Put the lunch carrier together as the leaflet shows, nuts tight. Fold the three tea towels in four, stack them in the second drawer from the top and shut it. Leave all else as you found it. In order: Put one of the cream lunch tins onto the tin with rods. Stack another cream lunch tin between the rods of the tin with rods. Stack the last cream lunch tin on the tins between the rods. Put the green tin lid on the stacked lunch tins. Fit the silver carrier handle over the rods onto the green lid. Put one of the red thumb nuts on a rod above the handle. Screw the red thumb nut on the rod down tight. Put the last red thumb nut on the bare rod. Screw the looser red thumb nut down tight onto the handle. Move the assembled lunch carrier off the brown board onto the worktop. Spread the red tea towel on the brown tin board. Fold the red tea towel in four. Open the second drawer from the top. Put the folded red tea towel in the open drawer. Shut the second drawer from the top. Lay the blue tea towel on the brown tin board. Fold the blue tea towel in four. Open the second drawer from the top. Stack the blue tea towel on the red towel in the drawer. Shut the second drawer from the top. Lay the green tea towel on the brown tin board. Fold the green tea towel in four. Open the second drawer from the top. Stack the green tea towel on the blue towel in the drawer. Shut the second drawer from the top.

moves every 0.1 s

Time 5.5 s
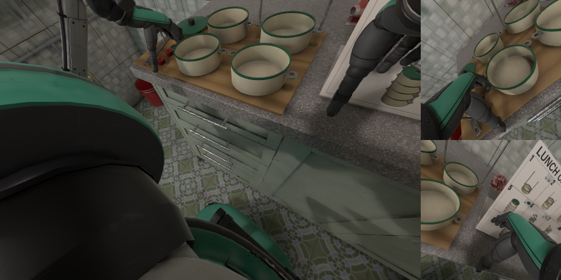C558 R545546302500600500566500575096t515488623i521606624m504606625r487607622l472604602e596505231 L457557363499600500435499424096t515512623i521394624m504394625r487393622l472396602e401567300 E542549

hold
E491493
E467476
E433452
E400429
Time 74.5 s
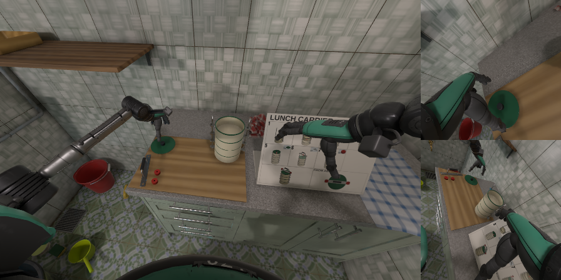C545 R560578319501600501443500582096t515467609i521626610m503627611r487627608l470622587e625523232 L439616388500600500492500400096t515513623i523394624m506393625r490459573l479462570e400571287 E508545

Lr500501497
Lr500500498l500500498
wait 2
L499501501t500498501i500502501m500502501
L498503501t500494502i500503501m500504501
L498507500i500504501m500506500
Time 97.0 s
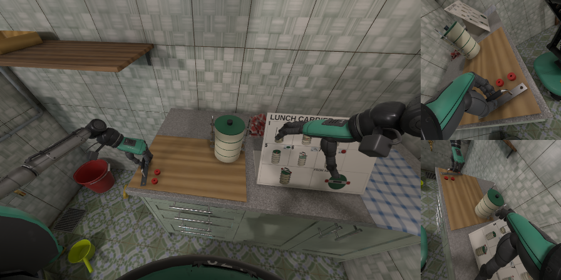C545 R559578319501600500443500582096t515467609i521626610m503627611r487627608l470622587e625523232 L422632352500600500401500487000t516454621i522446624m506448622r490460562l479460556e386568272 E508545

Li498513495l501499498
Lt502485493m500506497r500500497l500500498
Ll500500498
Lr500499497l500500498
Lt502484492i499510496m499507497l500499498
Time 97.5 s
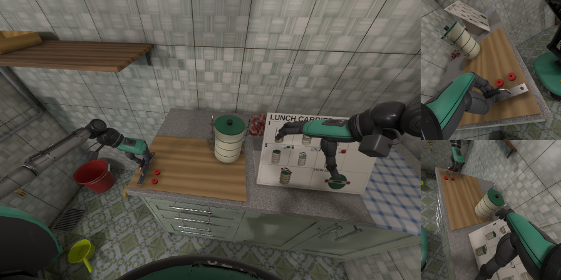C545 R559578319501600500443500582096t515467609i521626610m503627611r487627608l470622587e625523232 L422632352500600500401500487000t516453620i522446624m506449622r490459558l479460553e386568272 E508545

Lr500499498
Lr499499498l500499499
L500498500m500507497l500499499
L500496500i498511496r499499499
L500492500r500498499
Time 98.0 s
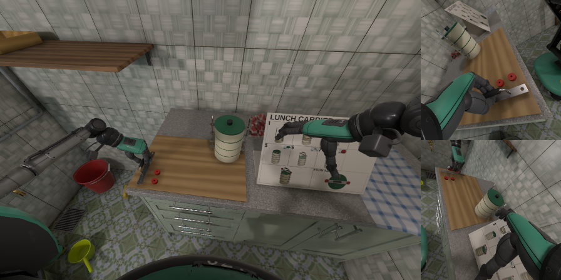C545 R559578319501600500443500582096t515467609i521626610m503627611r487627608l470622587e625523232 L422631352500600500401500487000t516453620i524446624m506450622r490458556l478458551e386568272 E508545

L500488499t502484492i497511496
L500485499t502483492m499507496
L500483500
L502480500500499500500i498512495
L504478500500497500500
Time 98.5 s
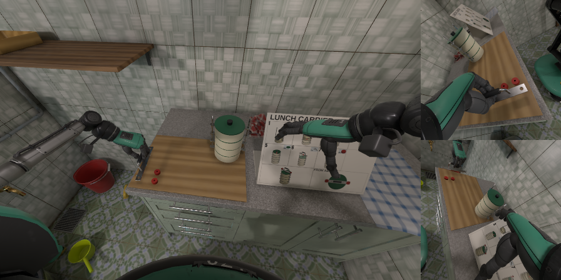C545 R559578319501600500443500582096t515467609i521626610m503627611r487627608l470622587e625523232 L422622352500600500401500486000t516452621i524446624m505450622r490457556l478458551e384565272 E508545

L510473501499494500500
L516467502499491501500
L518463503499489501500
L519463503499489501500m500507497
L519464503500489501500
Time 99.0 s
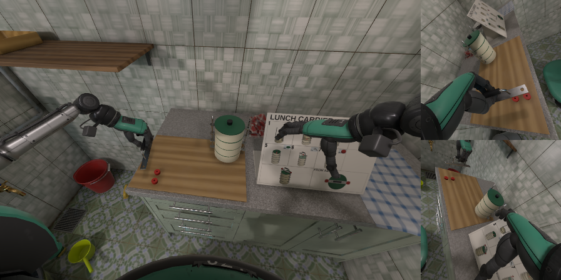C545 R559578319501600500443500582096t515467609i521626610m503627611r487627608l470622587e625523232 L431605354498600499405498468000t516452621i524446624m505450622r490457556l478458551e381559271 E508545

L519464502500489500500i496512495
L518464503499489500500m500507496
L519464503499490501500t502483491
L521466503499490501500i498513494
L523467504499489501500
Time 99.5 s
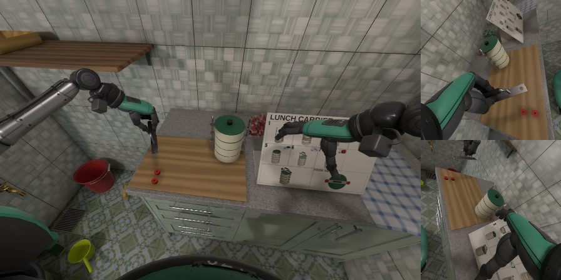C545 R559578319501600500443500582096t515467609i521626610m503627611r487627608l470622587e625523232 L442586356497600497414496450000t516452621i524446624m506451622r490457556l478458551e382556275 E508545

L527470505499489501500
L529473506500489501500
L526480506500488500500
L523486505500488500500
L521490505500488500500t502483492
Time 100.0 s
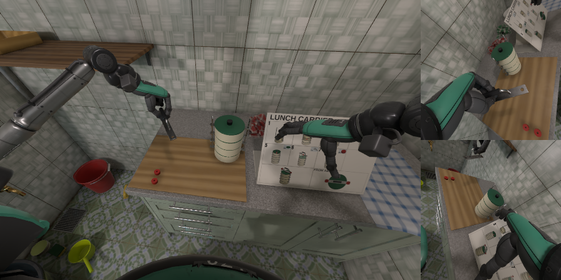C545 R559578319501600500443500582096t515467609i521626610m503627611r487627608l470622587e625522232 L455575359497600496427495432000t516452621i525447624m506451622r490457556l478458551e388557285 E508545

L521491505500488499500
L522493505500488499500i496513495
L523495506501488500500
L524496506501488500500t502482491i496514494
L526496507500488500500m500507497
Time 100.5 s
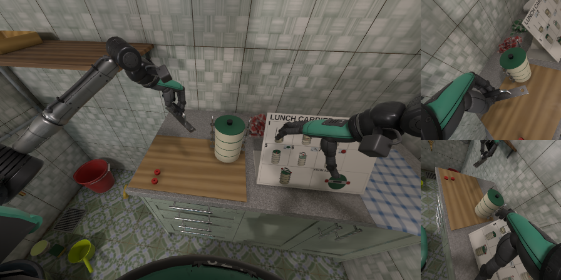C545 R559578319501600501443500582096t515467609i521626610m503627611r487627608l470622587e625522232 L468572362498600496444495417000t516452621i525447625m506451622r490457556l478458551e397559293 E508545

L526497507500488500500
L527497507500487500500
L527497507500487500500i494514494
L527496507500488500500i494514493
L527497506500488500500e524495515
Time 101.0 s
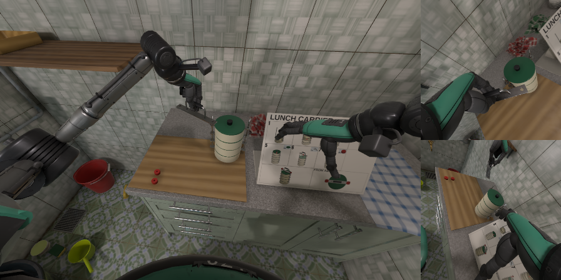C545 R559578319501600501443500582096t515467609i521626610m503627611r487627608l470622587e625523232 L482571366499600495465495407000t517452621i524447625m507451623r490457556l478458551e410559302 E508545

L527497507501488500500i496515493m499508495
L526496507501488500500
L527497507500488500500
L527497507500488500500t501480490i498514494
L526497507500488500500
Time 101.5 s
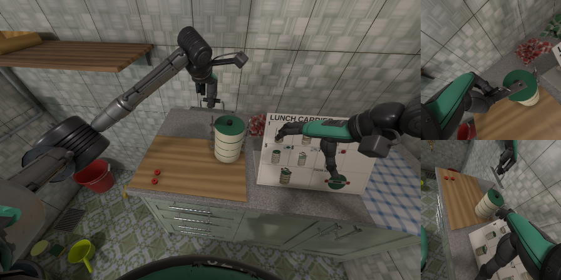C545 R559578319501600500443500582096t515467609i521626610m503627611r487627608l470622587e625523232 L497570370500600495487495401000t518453622i522446625m508452623r490457556l478458551e425557309 E508545

L524497506500488500500
L521498505500488500500
L516498504501488500500
L513499503501490500500
L515500504500494499500
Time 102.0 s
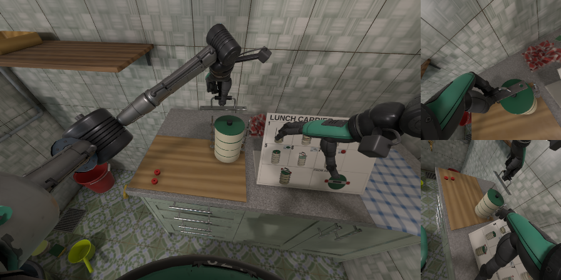C545 R559578319501600500443500582096t515467609i521626610m503627611r487627608l470622587e625523232 L506569373501600495507495400000t518453622i523446625m508452623r490457556l478458551e438554312 E508545

L519502505
L520507504e514492503
L518511503e509491503
L512512502e505496501
L506511501
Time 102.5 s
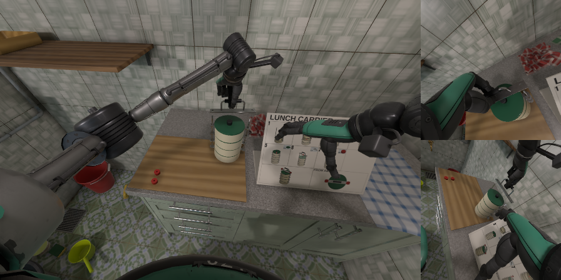C545 R559578319501600501443500582096t515467609i521626610m503627611r487627608l470622587e624523232 L515574375502600495508495400000t518453622i523446625m508452623r490457556l478458551e445551313 E508545

L502509500
L500508500
L500505500
L500503500
hold
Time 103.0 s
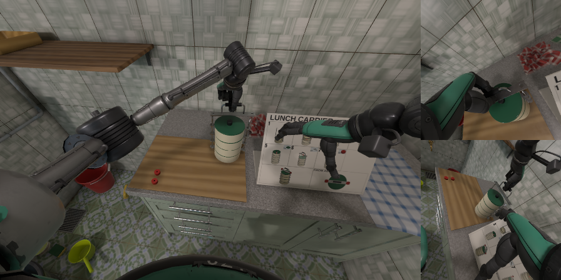C545 R559578319501600500443500582096t515467609i521626610m503627611r487627608l470622587e625523232 L515578375502600495508495400000t518453622i523446625m508452623r490457556l478458551e445553313 E508545

hold
hold
L499499499500500501500
L499499500500501501500
L500500500499502501500
L500500501499502501500
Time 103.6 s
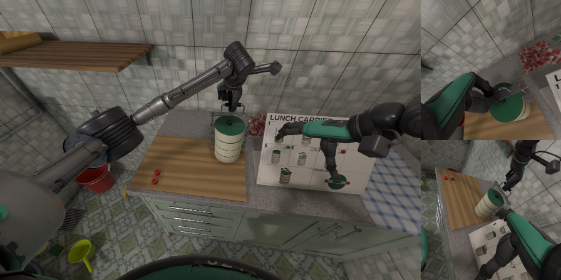C545 R559578319501600500443500582096t515467609i521626610m503627611r487627608l470622587e625523232 L515578375500600494506494400000t518453622i523446625m508452623r490457556l478458551e445553313 E508545

L499500501499503502500
L498501501499503502500
L499502501499503502500
L499503500499502502500
L500503500
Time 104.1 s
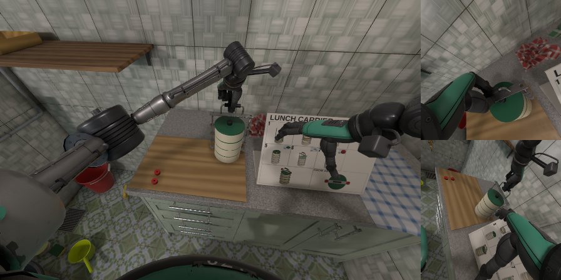C545 R559578319501600500443500582096t515467609i521626610m503627611r487627608l470622587e625523232 L515579376497600493502493400000t518453622i523446625m508452623r490457556l478458551e446552313 E508545

L500503500
L500502500
hold
L499500500
hold
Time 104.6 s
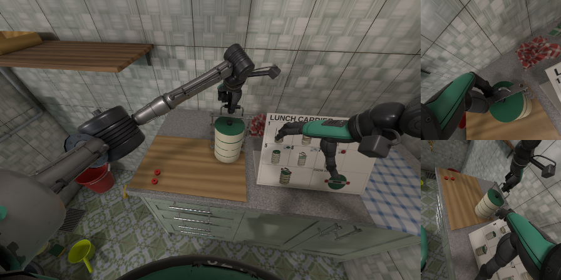C545 R559578319501600500443500582096t515467609i521626610m503627611r487627608l470622587e625523232 L515580376496600492502492400000t518453622i523446625m508452623r490457556l478458551e445553313 E508545

hold
L500499499500501500500
hold
hold
L500500500
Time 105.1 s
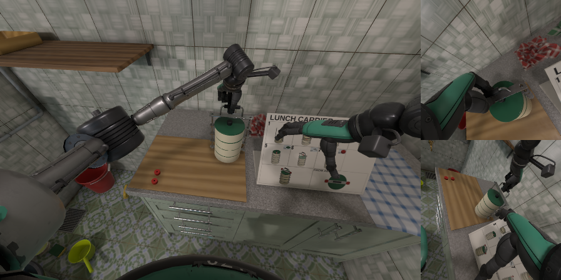C545 R559578319501600500443500582096t515467609i521626610m503627611r487627608l470622587e625523232 L514580376496600492501492400000t518453622i523446625m508452623r490457556l478458551e445553313 E508545

hold
L500501500
L501502500
L501504500
L500505500
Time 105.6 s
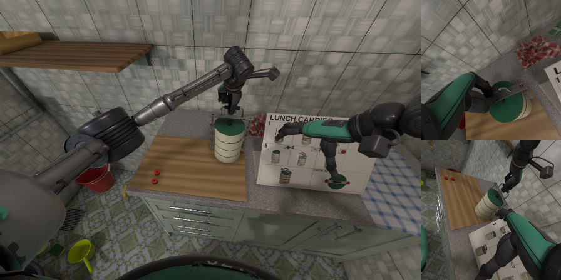C545 R559578319501600500443500582096t515467609i521626610m503627611r487627608l470622587e625523232 L515582376496600492501492400000t518453622i523446625m508452623r490457556l478458551e445553313 E508545

L499506500
L499506500
L500506500
L500505499
L500505499
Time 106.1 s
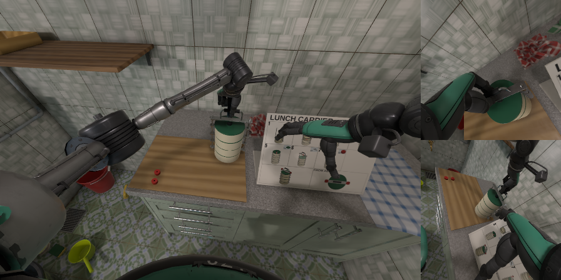C545 R559578319501600500443500582096t515467609i521626610m503627611r487627608l470622587e625523232 L515585376496600492501492400000t518453622i523446625m508452622r490457556l478458551e445555312 E508545

L500504500
L500502500
L500501500
hold
hold
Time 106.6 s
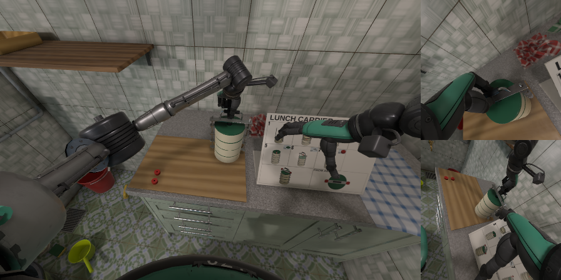C545 R559578319501600501443500582096t515467609i521626610m503627611r487627608l470622587e625523232 L515587376496600492501492400000t518452621i523446625m507452622r490457556l478458551e445556312 E508545

hold
L500500499t500490495i499507497m499504498
Lt500501500i500501500m500501500
Li500499500m500499500
Lt499507501i500496500m500492501r500501502l500501501
Lt498514502i500490500m500486501r500502506l501502505
Lt497521503i501486500m501483502r500502504l500502503
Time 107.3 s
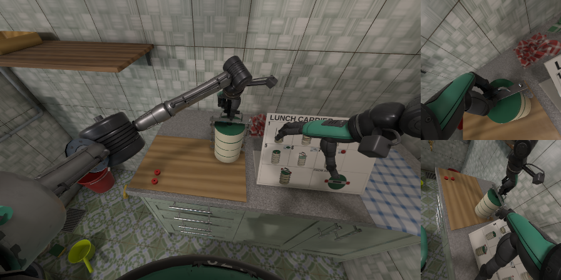C545 R559578319501600501443500582096t515467609i521626610m503627611r487627608l470622587e625523232 L515587376496600492501492400007t517462623i523439626m508442624r490458559l478459554e445556312 E508545

Lt498523502i500482500m499480502r500503504l501502505
Lt499519501i500484500m499482501r500502504l500501504
Lt499513500i500490500
Lm499494500
Lt500503500r500500502l501500502
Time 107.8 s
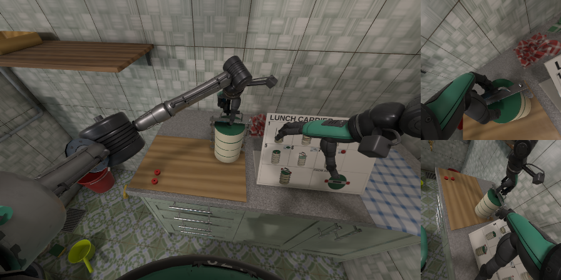C545 R559578319501600501443500582096t515467609i521626610m503627611r487627608l470622587e625523232 L515587376496600492501492400049t515485625i524421626m507421625r490461564l478461558e445556312 E508545

hold
Lr500499501
Lr500499501
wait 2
L500497500
L500493500
L500486500
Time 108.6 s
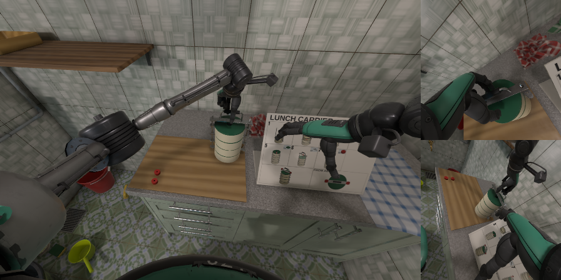C545 R559578319501600500443500582096t515467609i521626610m503627611r487627608l470622587e625523232 L515585376496600492501492400050t515486625i524421626m506421625r490460566l479461560e445555312 E508545

L500481500
L499476500
L497474499
L491477496500499500500
L484484493500497500500e485494502
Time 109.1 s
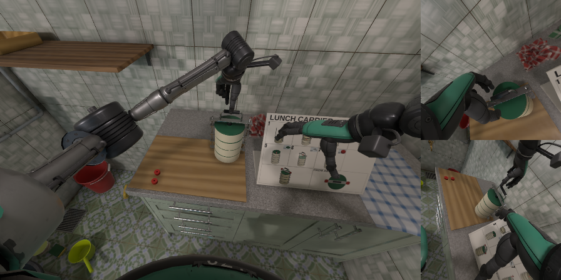C545 R559578319500600500443500582096t515467609i521626610m503627611r487627608l470622587e625523232 L512573375497600492502492400050t515486625i524421626m506421625r490460566l479461560e445551313 E508545

L475494490501493500500
L468503487502490500500
L464507485502490499500
L463507485501490499500
L463508485501490500500
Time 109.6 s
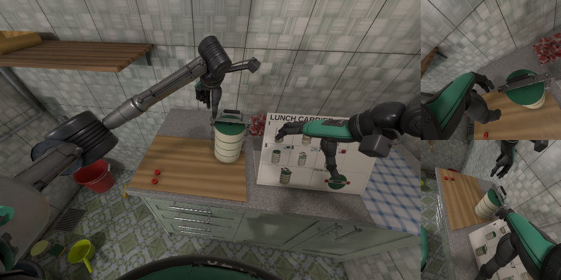C545 R560578319501600501443500582096t515467609i521626610m503627611r487627608l470622587e625523232 L495574368499600496519496402050t515486625i524421626m506421625r490460566l479461560e430555311 E508545

L463508484501491500500
L462509484501491500500
L463510485501490500500
L463512485501489500500e470507484
L464514486501490500500e470505483
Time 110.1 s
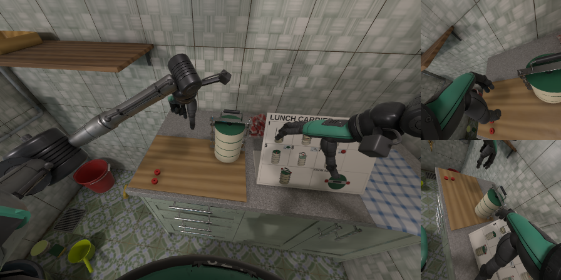C545 R559578319500600501443500582096t515467609i521626610m503627611r487627608l470622587e625523232 L475580359500600499537499407050t515486625i524421626m506421625r490460566l479461560e413560303 E508545

L466518487501491500500e471505481
L468521488501491500500
L470523489500492500500
L471526490500494500500
L474529491500494500500
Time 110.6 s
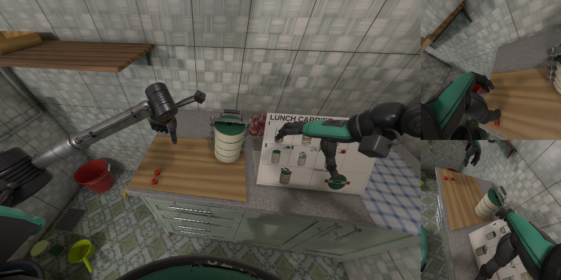C545 R559578319500600500443500582096t515467609i521626610m503627611r487627608l470622587e625523232 L460591354500600501549500413050t515486625i524421626m506421625r490460566l479461560e399563292 E508545

L475531492499494500500
L476532493499494500500
L477533493500494500500
L478533493500494500500
L478532493500494500500e487497485
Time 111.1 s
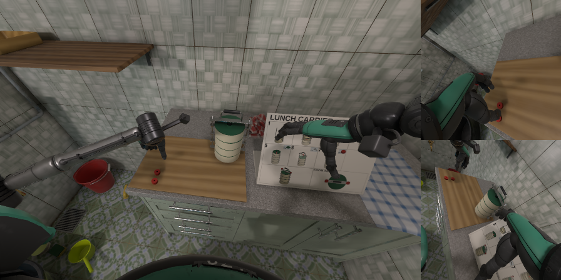C545 R559578319501600501443500582096t515467609i521626610m503627611r487627608l470622587e625523232 L446610349500600500559500419050t515486625i524421626m506421625r490460566l479461560e390565282 E508545

L477532493500493500500
L478531494500493500500t500498500i500501500m500501500
L484528495t500499500
L490523497500498500500
L494521498t500495499i500503499m500502499r500500499l500500499
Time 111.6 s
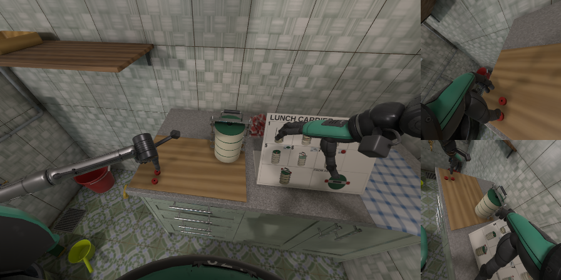C545 R560578319501600501443500582096t515467609i521626610m503627611r487627608l470622587e625523232 L437625347500600500565500424048t515485625i524421626m506422625r490460566l479461560e386564276 E508545

L497521499t500498500i500502500m500502500r499500500l500500499
L500520499t500496500i500503500m500502500r500500499
L501517500t500501500i500501500r500500501l500500501
L500512500
L500507500t500501500
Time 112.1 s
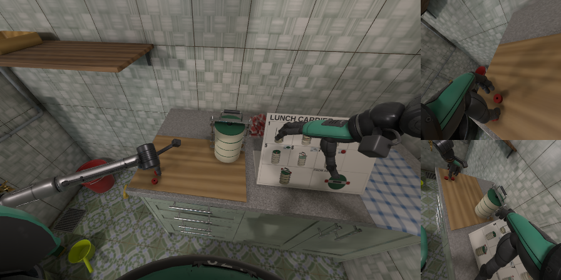C545 R559578319501600501443500582096t515467609i521626610m503627611r487627608l470622587e625523232 L436634347500600500565500424044t515483624i524424625m506424625r490460566l479461560e387568275 E508545

hold
L500500500
Ll500500499
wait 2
L500500500
L500501501
L499503502
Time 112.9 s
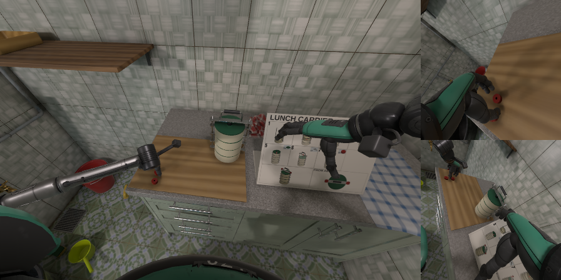C545 R559578319501600501443500582096t515467609i521626610m503627611r487627608l470622587e625523232 L436635347500600500565500424044t515483624i524424625m506424625r490460566l479461559e388568275 E508545

L498504502t500499500
L498506502m500501500
L498507503m500500501
L499508502t500495500i500502500m500502500r500500499
L499508501t500499500i500501500m500501500
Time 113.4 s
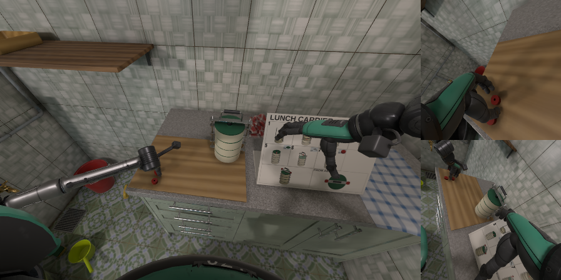C545 R559578319501600501443500582096t515467609i521626610m503627611r487627608l470622587e625523232 L435639348500600500565500424040t515480624i524425625m506425625r490460566l479461559e388569275 E508545

L500507501t500496499i500502500m500503499
L500506500t500501500i500500501m500501500
L500504500i500500501m501500500
L500502500i500499500m500499500r500500501
L500501500i500500499m500499500
hold
